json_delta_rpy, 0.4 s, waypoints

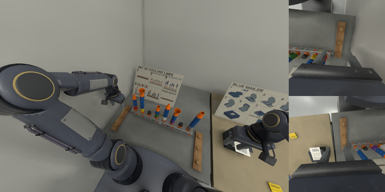R 320 -293 258, 1 0 -100, 0 100 0, 42. L 324 353 198, 0 -1 -100, -1 100 -1, 70. Base. Camera 43 32 742, 60 26 -75, 40 -92 0

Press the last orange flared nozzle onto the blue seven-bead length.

{"right": {"position": {"x": -0.6, "y": -0.6, "z": -0.1}, "rotation": {"roll": -0.2, "pitch": 0.4, "yaw": -0.7}}, "left": {"position": {"x": -2.4, "y": 2.9, "z": -45.9}, "rotation": {"roll": 0.6, "pitch": 0.3, "yaw": -0.5}}, "base": {"forward": 0.7, "left": 0.1, "turn_left": 0.1}}
